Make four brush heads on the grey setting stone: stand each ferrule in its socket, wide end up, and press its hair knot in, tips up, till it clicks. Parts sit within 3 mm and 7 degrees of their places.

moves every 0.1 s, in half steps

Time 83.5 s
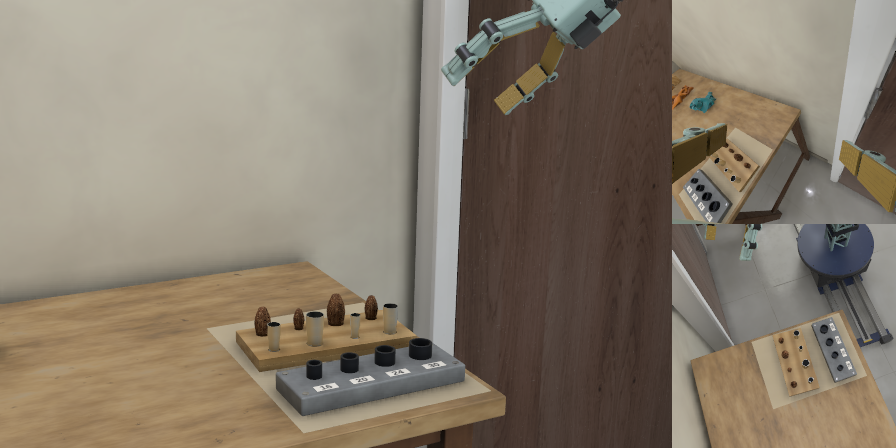C516 R557550620432570519557535575176e664390567

R500500500500500500460
R494506487503494500460
R483518467505484503460
R475528451509476505500
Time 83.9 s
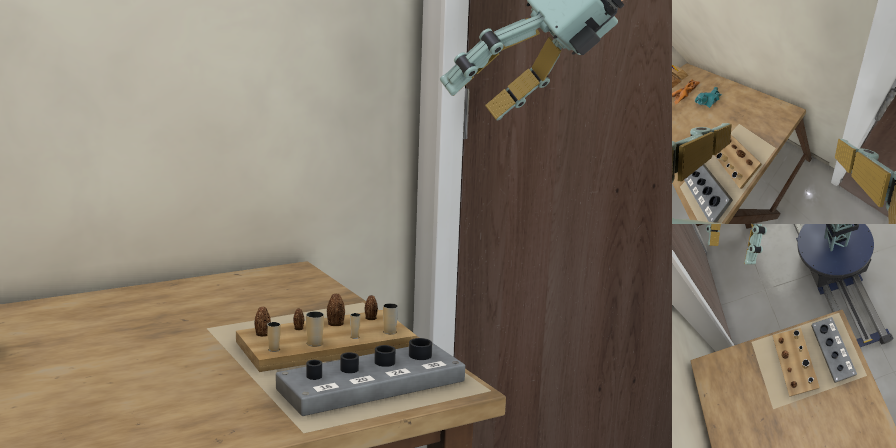C516 R556552617430569517552533578166e662391568

R470534439511470507460
R468536433509466508460
R468538433509466508460
R470538432509466508460
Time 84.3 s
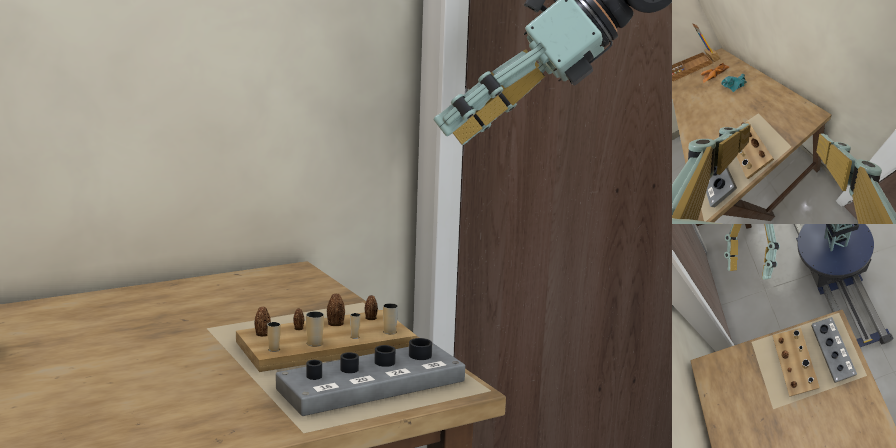C516 R548561601424564505528526592108e652397571

R468536430511464507460
R468538433511464507460
R467538431509464508460
R467536431509464508462
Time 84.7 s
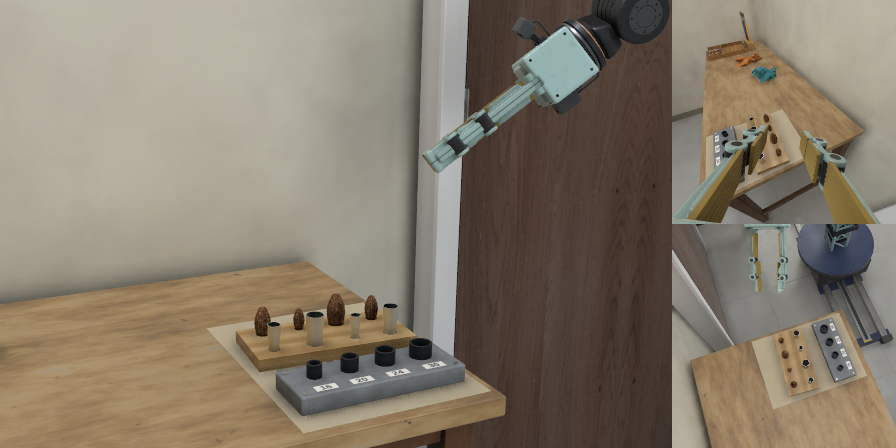C516 R542568588422562492505519598058e642405573

R470536432509466508500
R470536432509466508500
R468538433510464510500
R468538433511464507500
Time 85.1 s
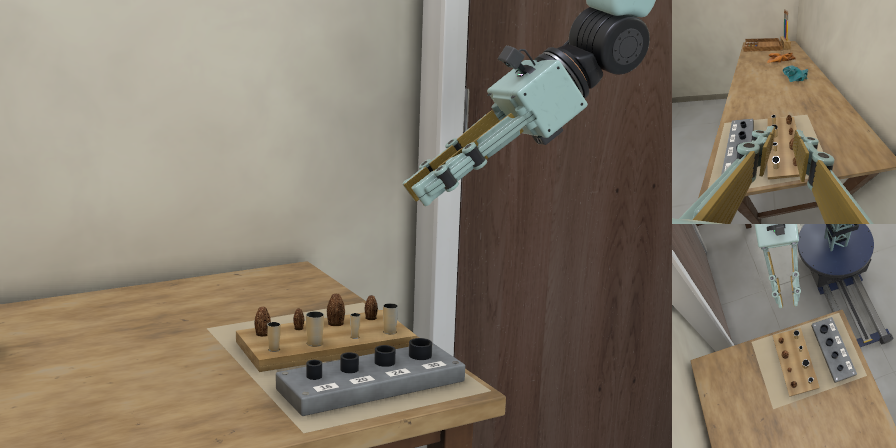C516 R534577571423559476476508597034e631414574

R468536430511466507500
R470532439508470506500
R479528452507474505500
R489516470504482505500
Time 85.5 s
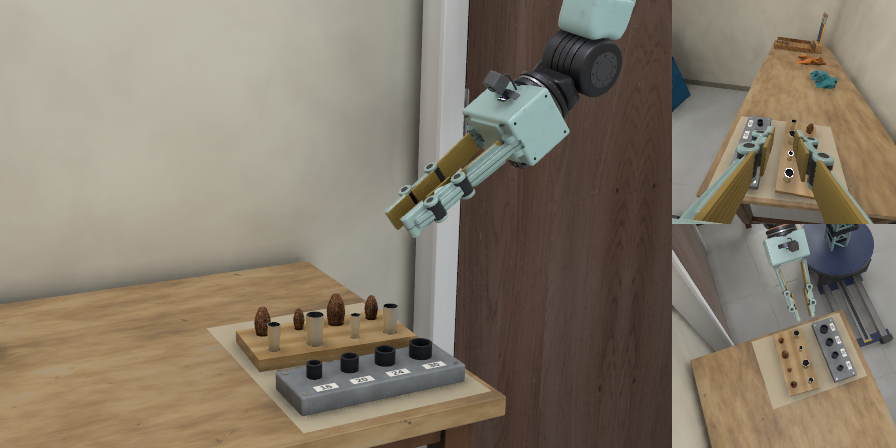C516 R528584559427558464456500590034e622421573

R495506488
hold
R500500500500500500500
R500500500
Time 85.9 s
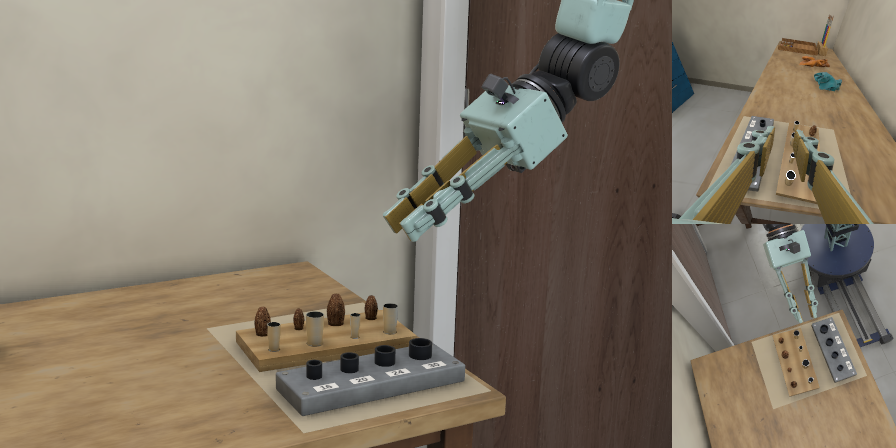C516 R528584558427557463455500589034e621423573

hold
R495510504502498499500
R488526507500496497496
R480548511502494496500
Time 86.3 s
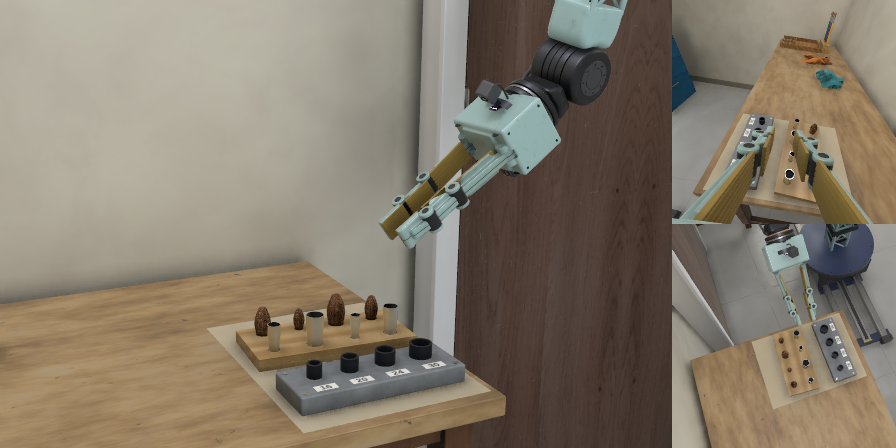C516 R526588559429559462453500588034e619425574

R474564516505492493494
R470572517504492492500
R470574517504492492500
R473560514505494493500
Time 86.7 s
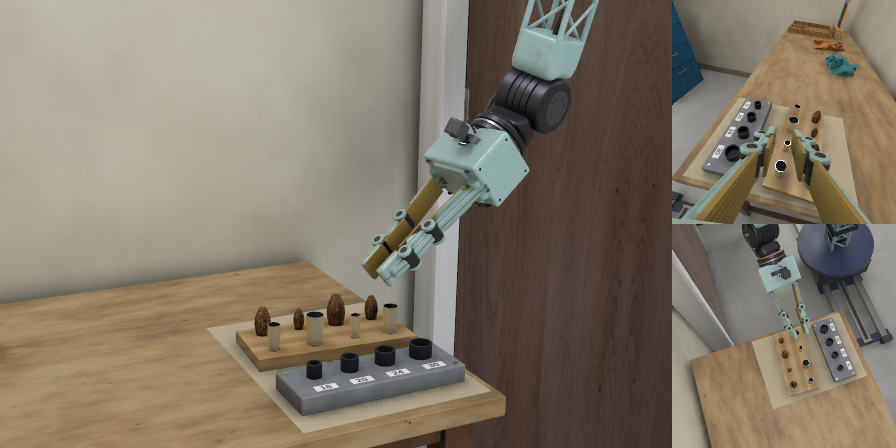C516 R519604562435564458446501584028e611437579

R480542511505496496500
R491522505
R497510503503502497500
R500500500
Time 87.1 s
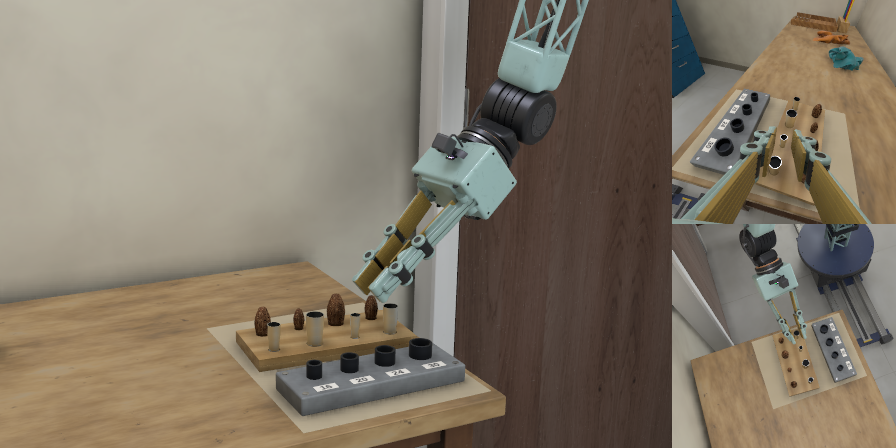C516 R517608563437565458445501584028e607443580

hold
hold
R495508497
R489520493
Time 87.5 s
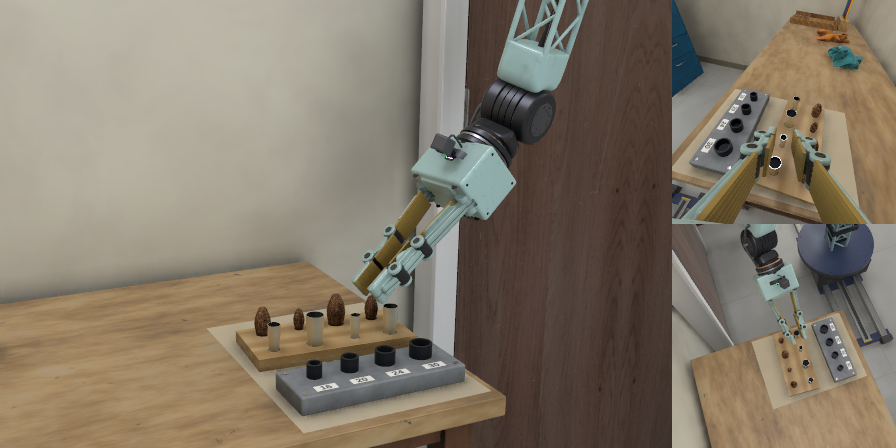C516 R517610563437566459446500584028e607442579

R481532490
R474540485500500503500
R477540485
R483532488
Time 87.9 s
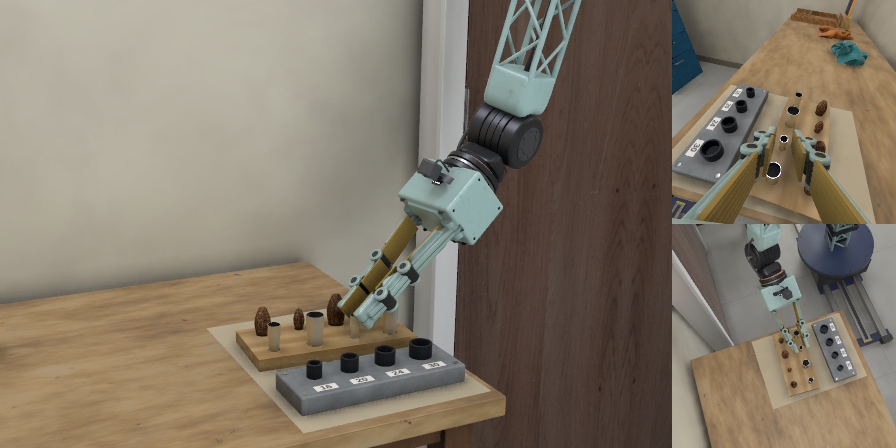C516 R512617560437565458445500584028e602450579

R491516495
hold
R500500500
R500500500500500500472
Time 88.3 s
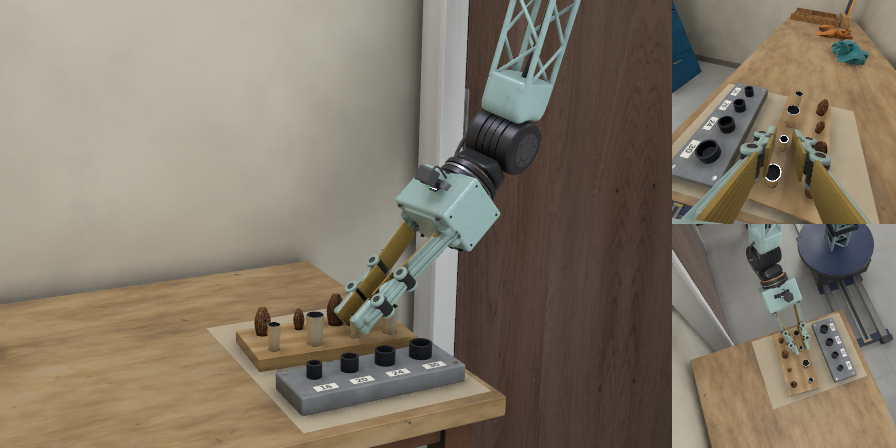C516 R511619560436565459446500584028e600453578

R500500500
hold
hold
hold
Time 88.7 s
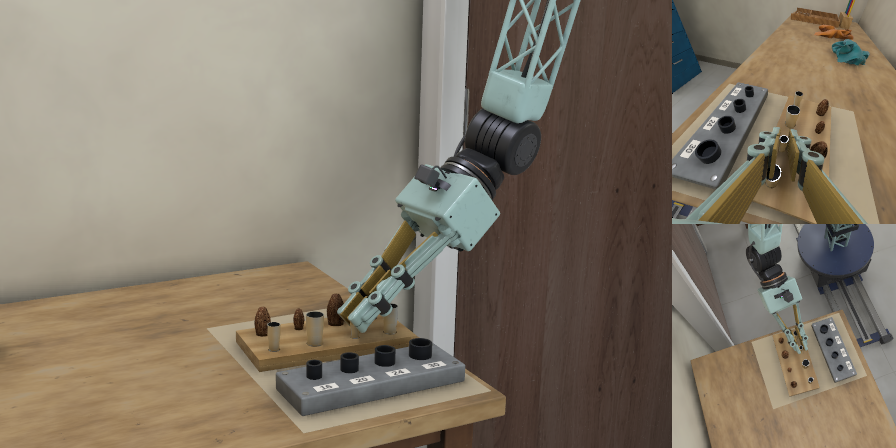C516 R511619560436565459445500584014e600452578

hold
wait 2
R500484500
R499468496
R493462482502500499500
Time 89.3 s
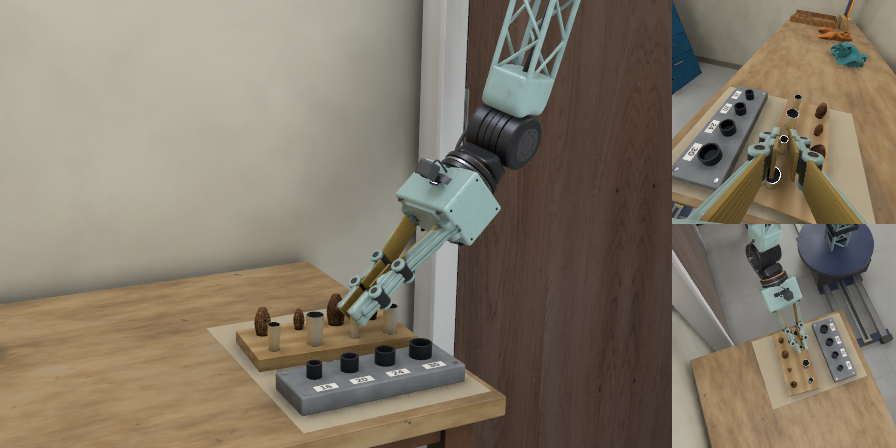C516 R511615559436565459446500584013e601450577

R484468461502496499500
R475472438500488500500
R469476422500480500500
R466482414500474500500
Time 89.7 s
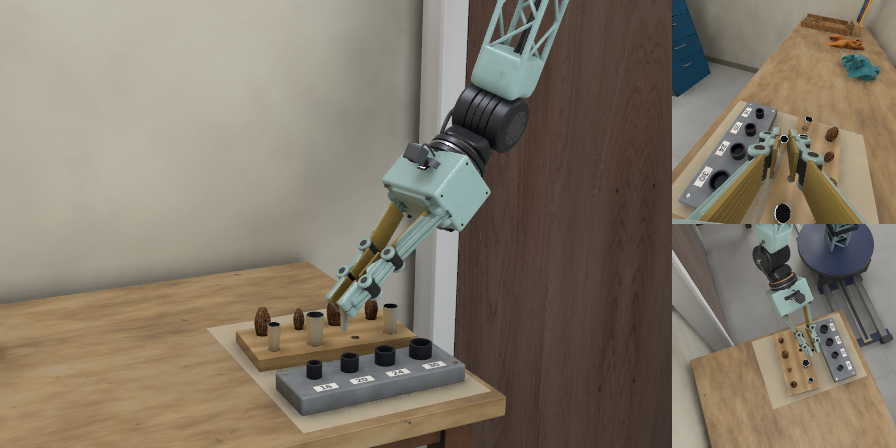C516 R506609547440566454439500579013e600445568

R466486414498472501500
R468488417497474503500
R471488423497476503500
R477490441498482501500
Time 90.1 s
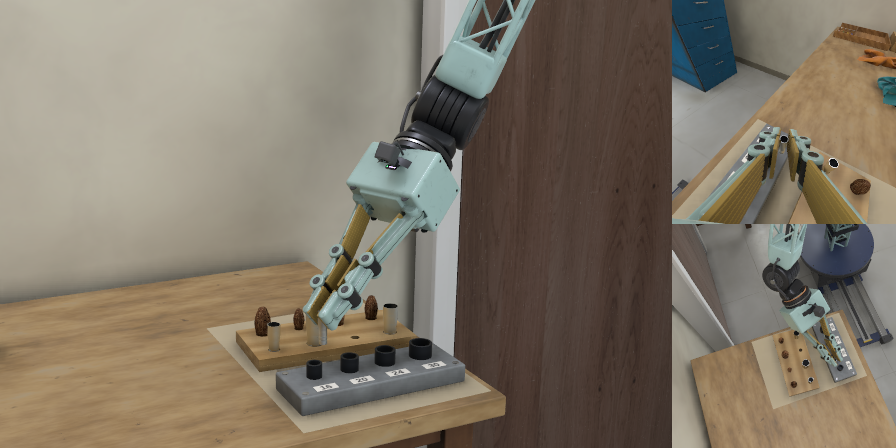C516 R499606529450566443424499565013e596447559

R485492460498488501500
R493496479
hold
hold
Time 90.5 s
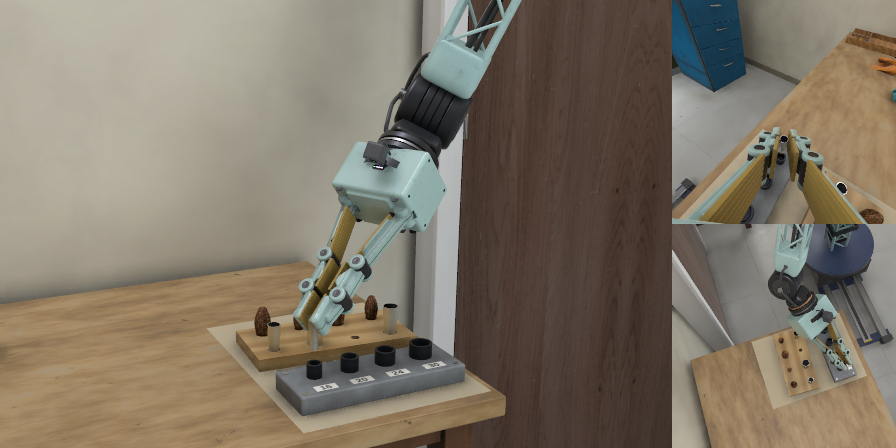C516 R497605523453565441421499561013e594448557

hold
R500516503
R500532503
R500538500
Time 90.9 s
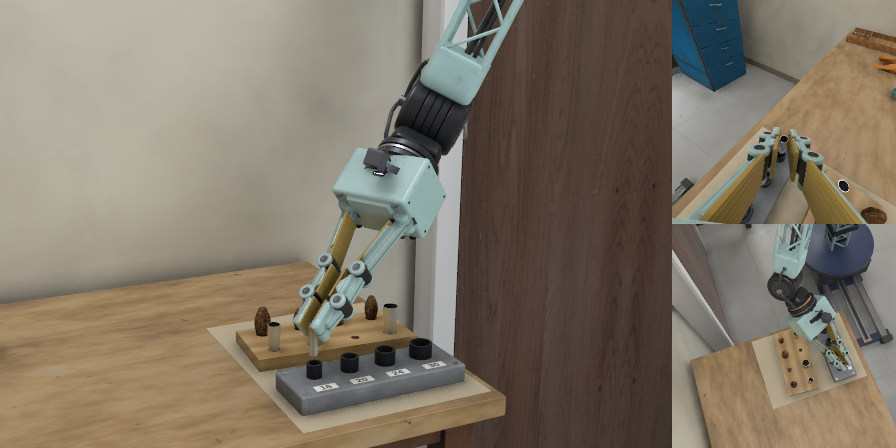C516 R497609523454565440421500561013e593451557

R500532500
R500530500
R500534500
R500530500
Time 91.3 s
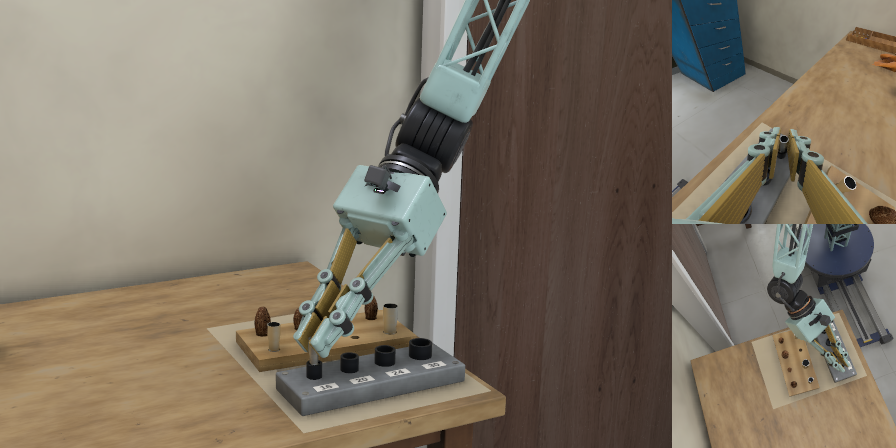C516 R497613523452564440421499561013e591455558

hold
hold
hold
R499510498
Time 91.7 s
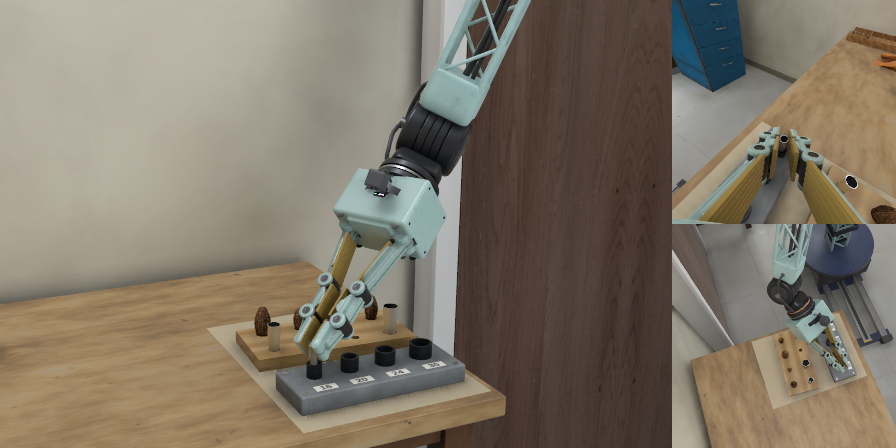C516 R497614523453564440421499561013e591456559

R500502500503500497510
R500500500
hold
hold
hold
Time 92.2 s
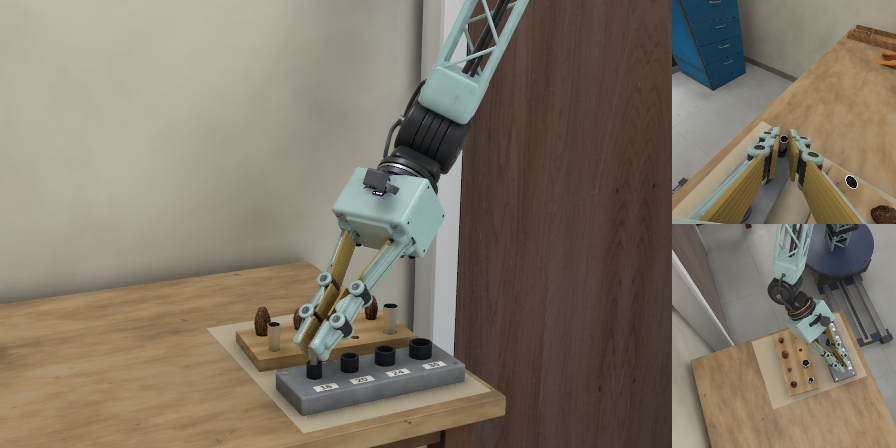C516 R497614523453565440421500561013e591455558

hold
hold
hold
hold
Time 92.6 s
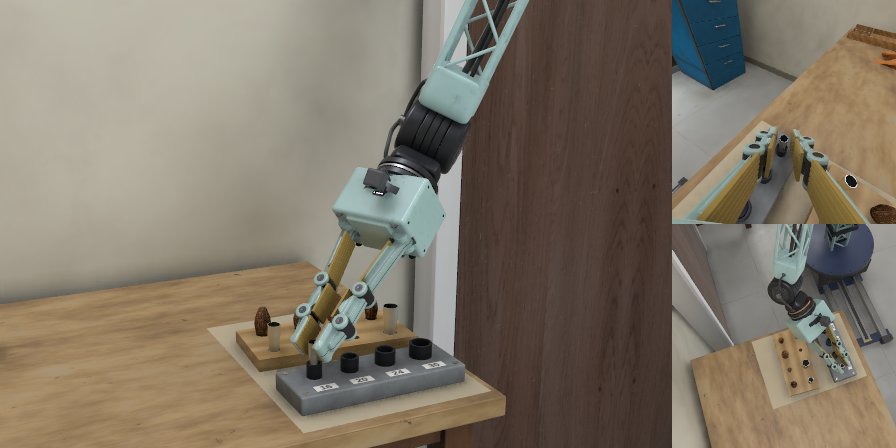C516 R497614524453565440421499561023e591455558

hold
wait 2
R500480500
R498458504
R495444519500502500500
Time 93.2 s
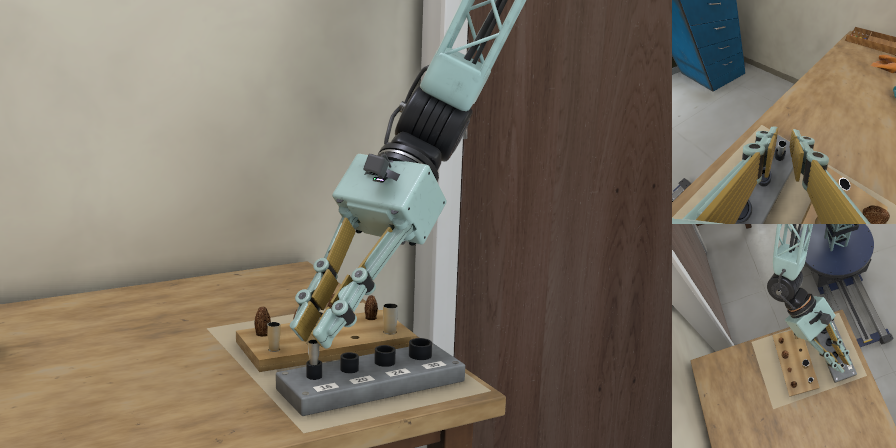C516 R497608524453565441421499562023e593452558

R489444537500506500503
R486458555498516501500
R479476566498526501505
R479496572497532500500
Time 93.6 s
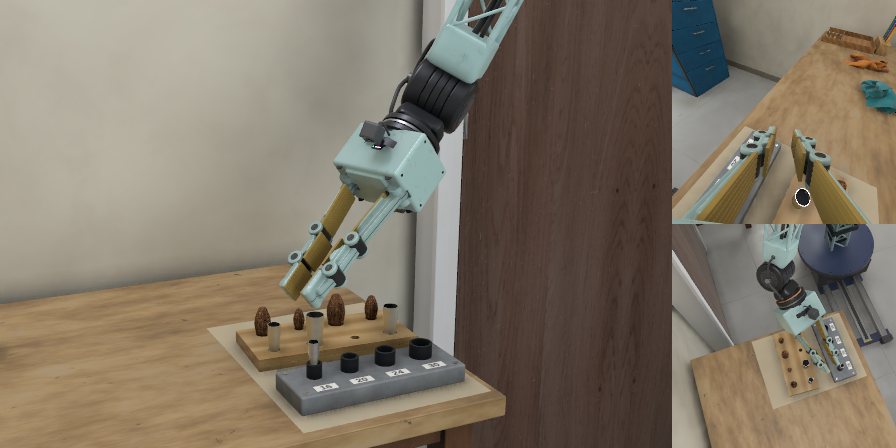C516 R493600537445565448431500573028e598445561

R480506571498532501500
R482520566500526503500
R483534558501520502500
R489540540500512500500
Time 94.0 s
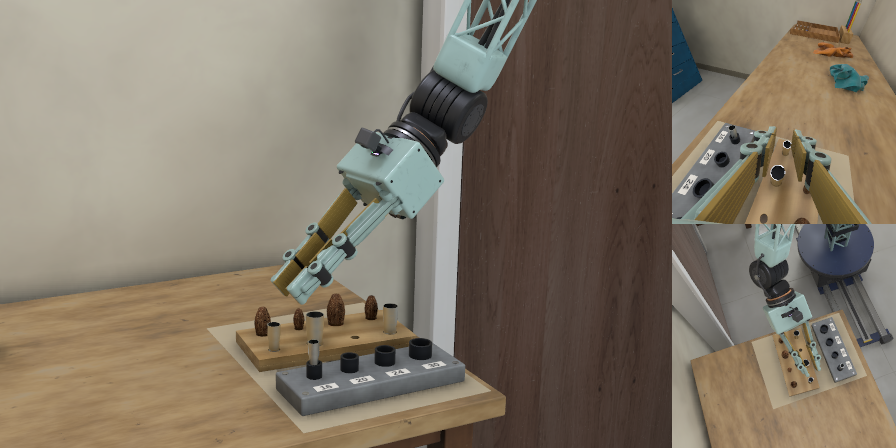C516 R489605551436564457444501583028e598447566

R494534518500506500503
R497522505
hold
hold
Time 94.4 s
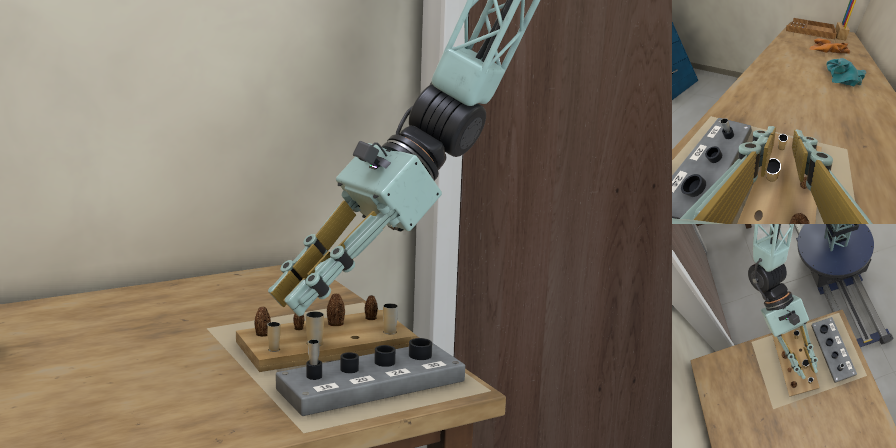C516 R489609552436564458445501584031e596452568

hold
hold
hold
R495512497
R488524492
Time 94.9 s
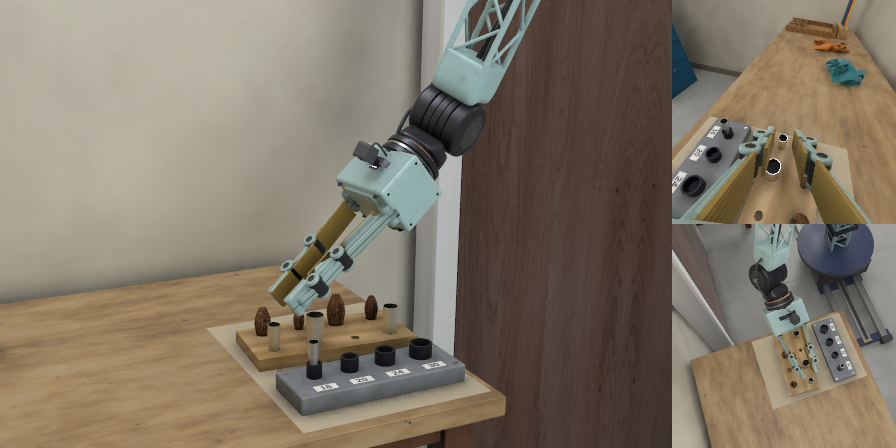C516 R488610552436564458446500584031e596452568

R481536487501500502500
R477540485
R480536488
R488524492
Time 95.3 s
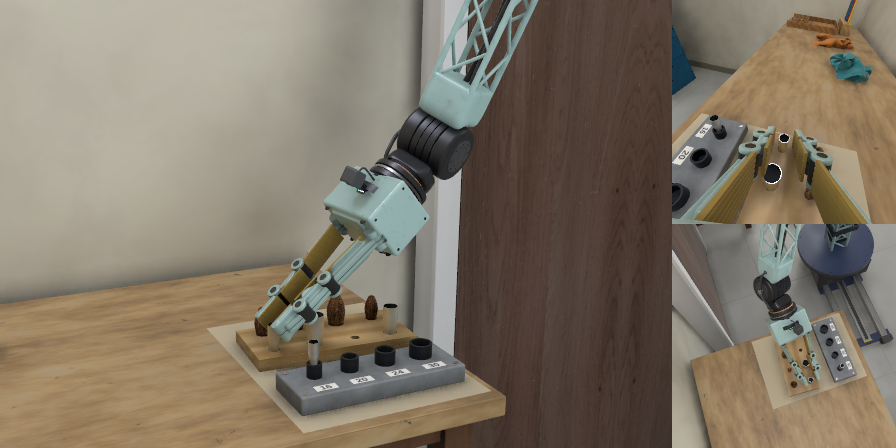C516 R484618549436564458445500584031e591460566

R496510495
hold
hold
R498498501500500500469
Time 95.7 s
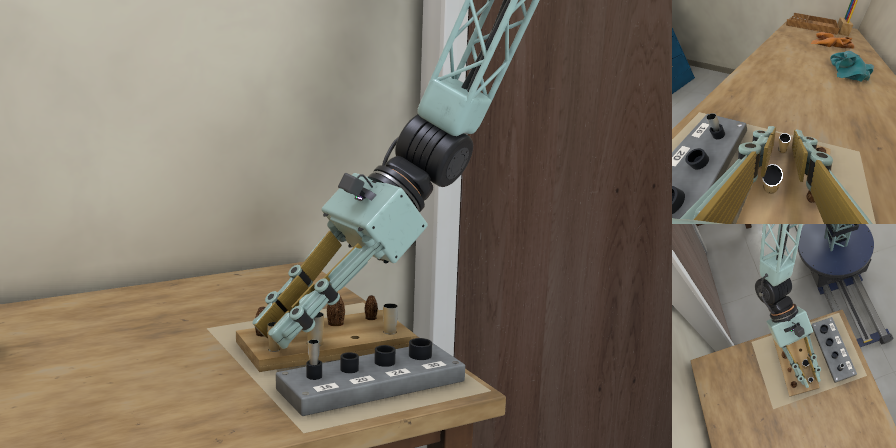C516 R483619548435564458446500584031e590461566

hold
R500500500
hold
hold
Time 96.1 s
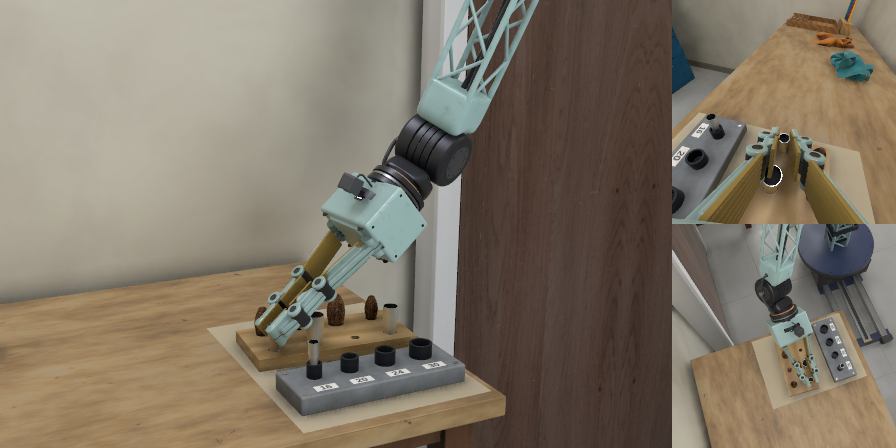C516 R483619548435564458445500584017e590461566

hold
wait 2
R500482500
R503466497
R521458485502498499500
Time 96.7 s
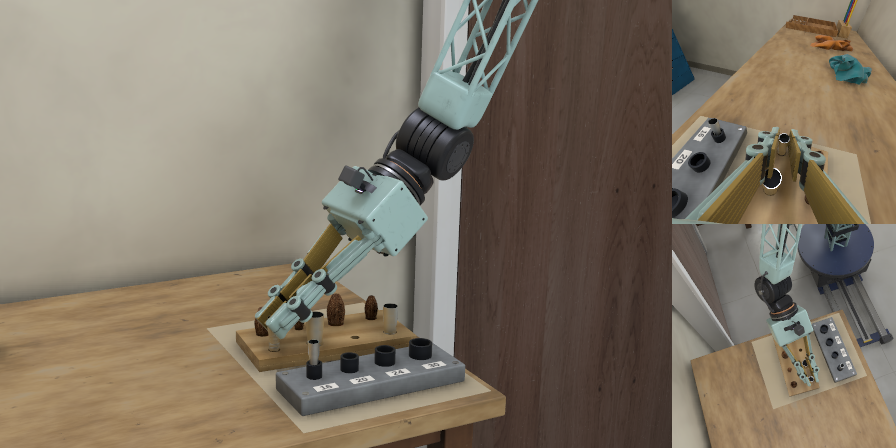C516 R483615548435563458446500584017e592458565

R540464470502492499500
R557470456500480500500
R568476447499470498500
R572482446496464498500
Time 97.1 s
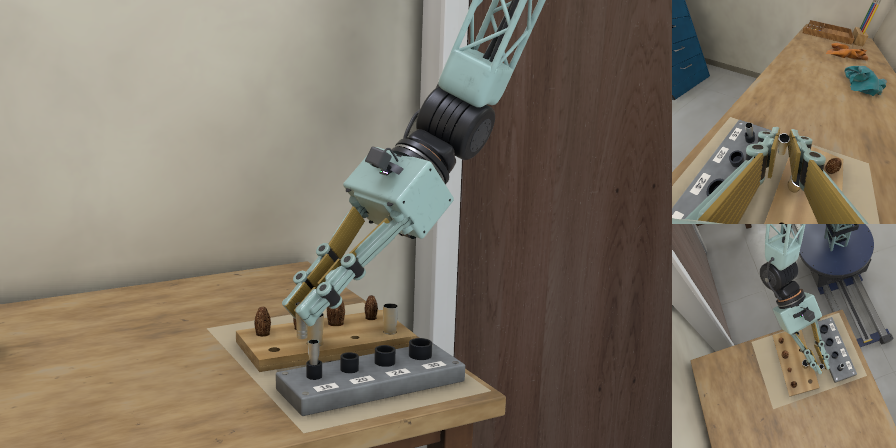C516 R495608539440564452436498577017e596449563

R571484447496464498500
R555488457497470497500
R540492470497478497500
R521498485497486497500
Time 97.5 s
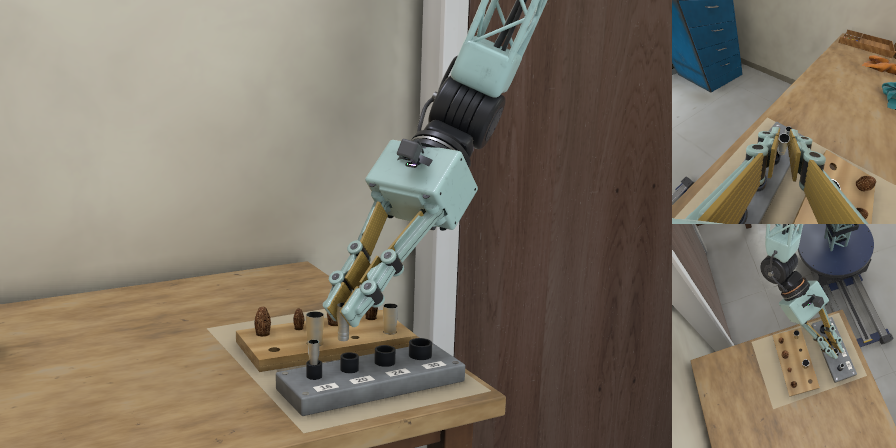C516 R507605530451564441422499563017e598445563

hold
hold
hold
R500510497
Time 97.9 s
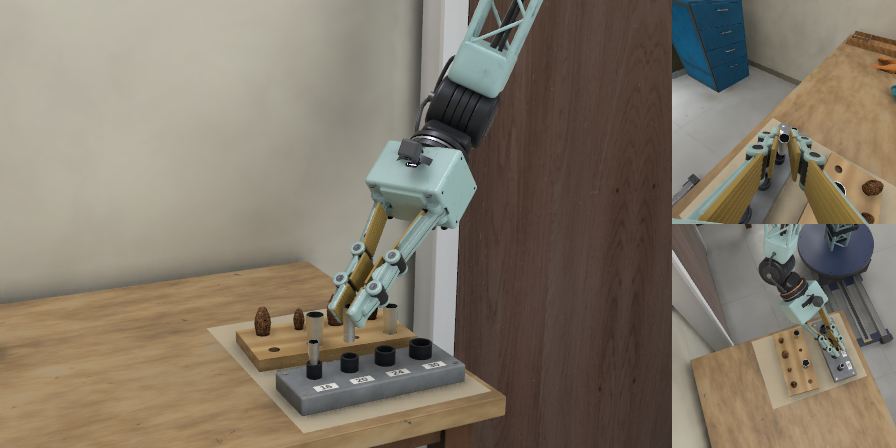C516 R508605530453564439421500561017e598446564

R502518496
R500524497
R500524500
R499526498
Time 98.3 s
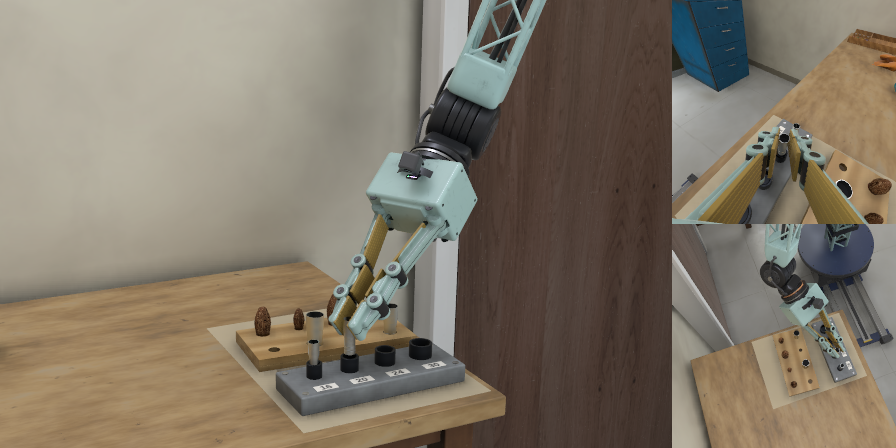C516 R508610529453564439421500561017e596450564

R499528498
R500530500
R500532500
R500528497
